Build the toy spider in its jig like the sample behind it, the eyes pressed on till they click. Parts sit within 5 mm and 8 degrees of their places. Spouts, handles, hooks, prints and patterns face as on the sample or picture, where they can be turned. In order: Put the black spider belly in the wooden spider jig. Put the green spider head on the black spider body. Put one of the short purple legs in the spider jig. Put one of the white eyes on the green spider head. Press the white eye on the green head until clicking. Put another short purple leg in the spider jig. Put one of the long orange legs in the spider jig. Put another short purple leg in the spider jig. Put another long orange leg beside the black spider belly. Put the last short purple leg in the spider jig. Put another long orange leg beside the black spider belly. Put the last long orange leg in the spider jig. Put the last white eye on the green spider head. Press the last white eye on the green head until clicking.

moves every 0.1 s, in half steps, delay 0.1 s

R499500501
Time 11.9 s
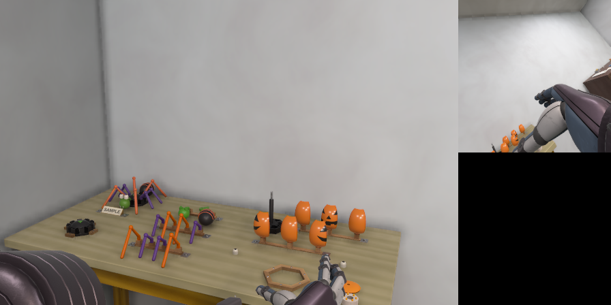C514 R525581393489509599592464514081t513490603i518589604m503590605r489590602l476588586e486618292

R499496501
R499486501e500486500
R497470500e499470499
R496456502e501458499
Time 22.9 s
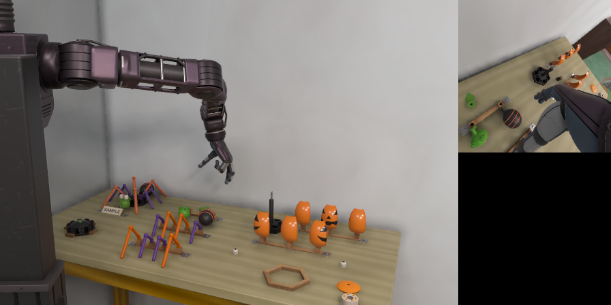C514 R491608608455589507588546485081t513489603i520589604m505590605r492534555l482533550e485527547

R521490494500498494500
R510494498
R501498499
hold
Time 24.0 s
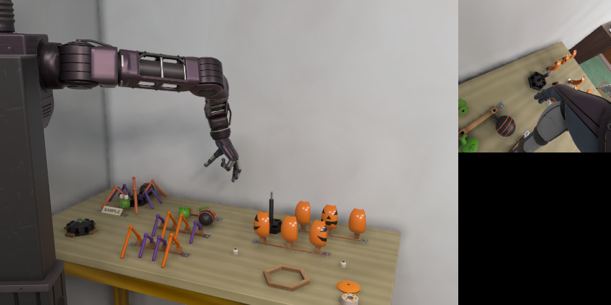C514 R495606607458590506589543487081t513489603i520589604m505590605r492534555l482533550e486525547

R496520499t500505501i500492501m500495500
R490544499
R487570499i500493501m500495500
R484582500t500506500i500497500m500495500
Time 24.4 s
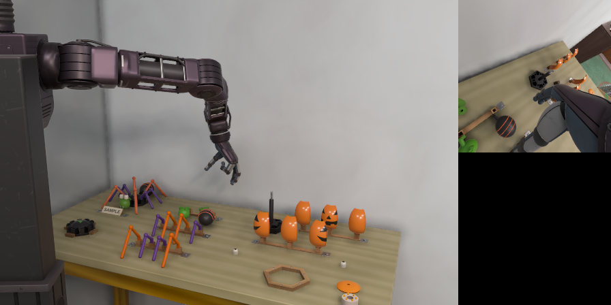C514 R494611607458590506589543487078t513493604i520582605m505586605r492534555l482533550e485527548

R483584498m500495500
R483574498t500506501i500498500m500498500l500500499
R482560500t500515501i500493501m500493500r500500498l500500498
R482546500499502499500t499500500i500501500m500499500r499500500l501500500
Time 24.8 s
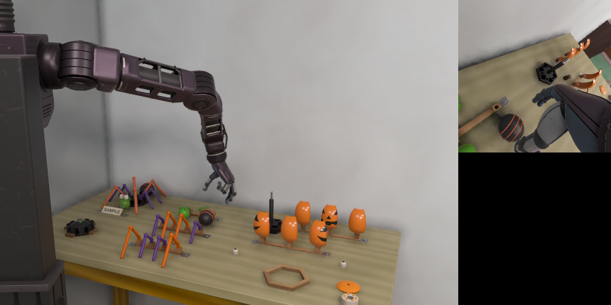C514 R492627607457590506589543487068t513499604i520579605m505581605r492534555l482533550e480536554

R484534500t500497500r500500501e480520520
R486524501t500493499i500504499r500500501l500500501
R492512501
hold
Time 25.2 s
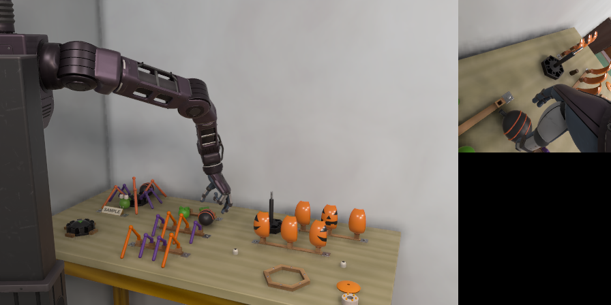C514 R489635608458590506589543486066t512500605i520579605m505579605r492534556l482533550e476541558

Rt500499500
hold
R496498499
R493504499
R492512501501500499500
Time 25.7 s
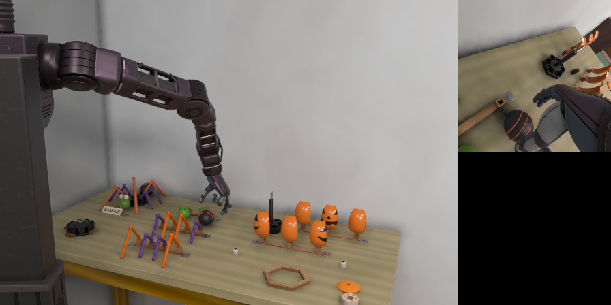C514 R488636608458591506589543486068t512499605i520580605m505580605r492534556l482533550e476541558

R489522501
R484526500
R484526500
R484524500
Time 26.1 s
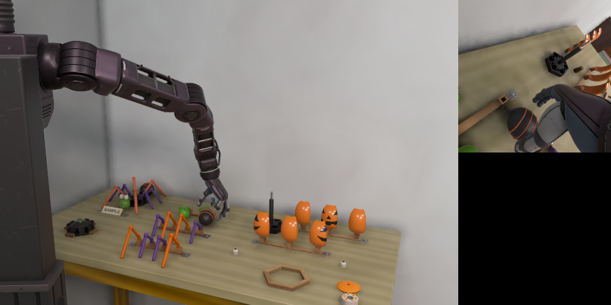C514 R486640608458591506590542486068t512499605i520580605m505580605r492534556l482533550e474544559

R489520501
R492514501
R496506499
hold
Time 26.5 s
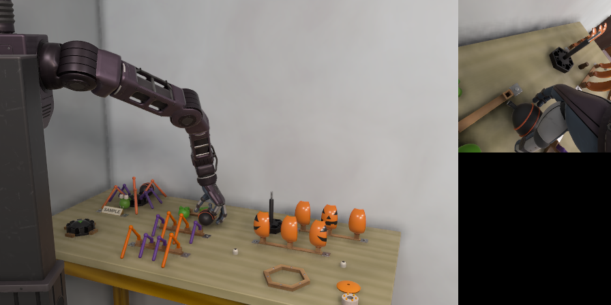C514 R484645608458591506590542486068t512499605i520580605m505580605r492534556l482533550e471548560

hold
hold
Rt500504500i500494500m500495500
hold
Rt500504500i500494500m500495500
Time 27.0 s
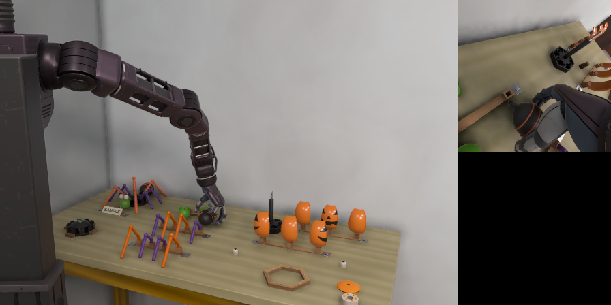C514 R484645608458591506590542486067t513499605i520579605m505579605r492534556l482533550e470548560

Rt500504500i500494500m500495500
Rt500504500i500494500m500495500
Rt500504500i500494500m500495500
Rt500504500i500495500m500495500
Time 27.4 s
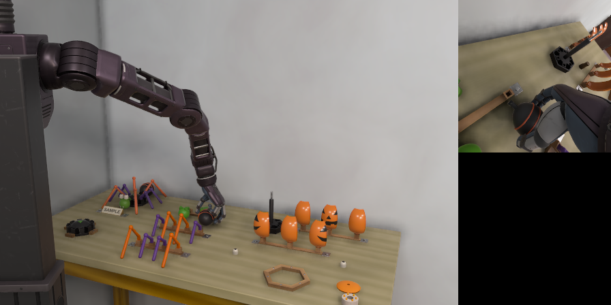C514 R484645608458591506590542486054t513505605i520570605m505572605r492534556l482533550e470548560

Rt500504500i500495500m500495500
Rt500499500i501500500m500495500
Ri500501500m500495500
Rt500509500i500496500m500497499r500500499l501500499
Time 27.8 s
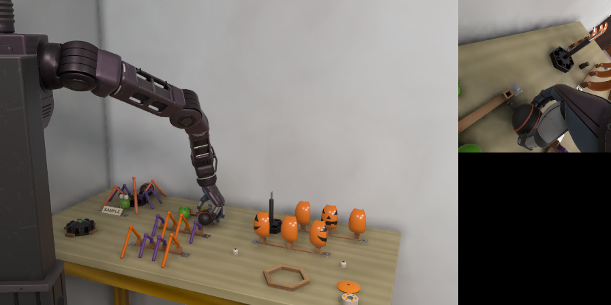C514 R484645608458591506590542486048t513506605i520567605m505567605r492534556l482533550e470548560

Rt501520498i499491499m500494498r500500497l501500498
Rt502528495i499488498m500491497
Rt502525496m500489497l501500498
R499496499t502526495i499487498m499487497r500500498l500500498
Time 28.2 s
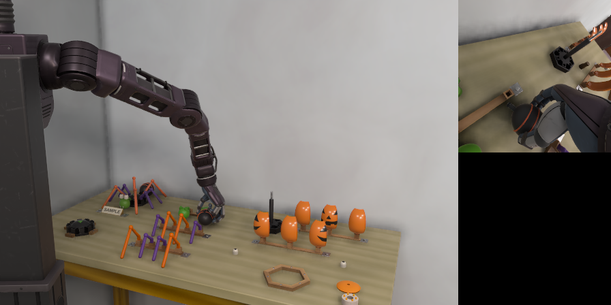C514 R484645608458591506590542486045t513508605i520566605m505566605r492534553l482533549e470548560

R499492499i499486498r500500498
R497486500r500500498l500500498
R497482500
R499476499r500500498l500501498
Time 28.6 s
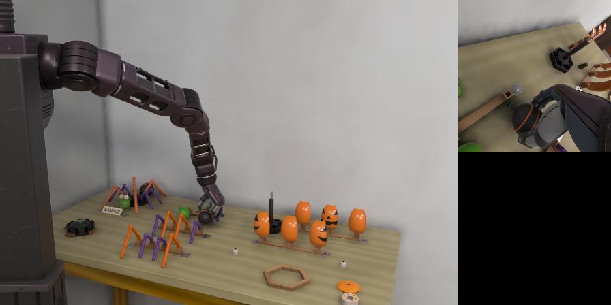C514 R484644608458591506590542486044t513509605i520566605m505566605r492534551l482533546e471547560

R498474496
R497472497
R499470499m500488497r500501498l500501498
R493470499500490500500
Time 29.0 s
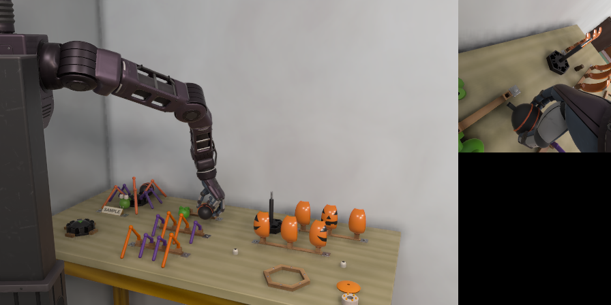C514 R484639608459591506590542486044t513509605i520566605m505566605r492533549l482534545e474543559

R485468502500474500500
R472472502500462500500
R465478504500458500500t501525496r500501499e507476498
R458484503500460500500
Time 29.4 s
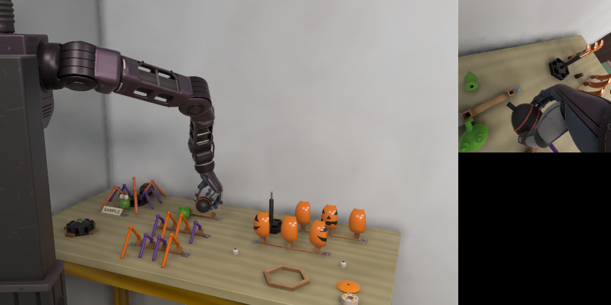C514 R481633609458591500591542500044t513509605i520566605m505566605r492534548l482535543e477538557

R454486504500460500500
R460490502500468500500
R477494501
R493496499
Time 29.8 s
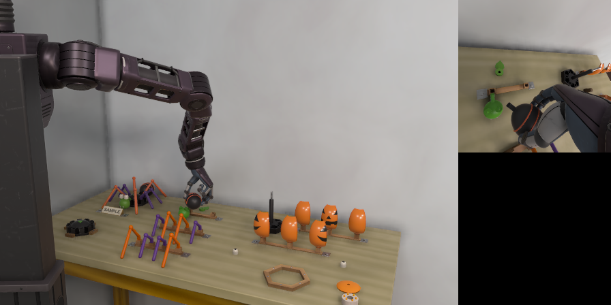C514 R473631609460591488587542525045t512508605i520565605m505566605r492535547l482535543e478536558

hold
R499498499500500500500
R492496501500490500500
R479488500500474500500
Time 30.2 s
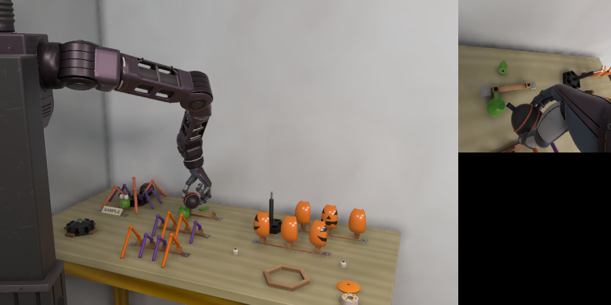C514 R472630609460591488587542526045t512508605i520565605m505566605r492535547l482535543e478535558

R466486502501464501500
R458490503501460501500
R452496503501460501500
R448498502499458501500
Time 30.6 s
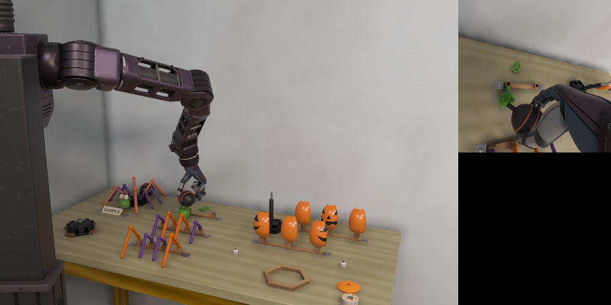C514 R467628609463591480579542545045t512508605i520565605m505566605r492535547l482535543e478534558

R446500503499458501500
R445500505501460501500e488500516
R444500504501460501500e487500518
R445500502499460501500e486500519
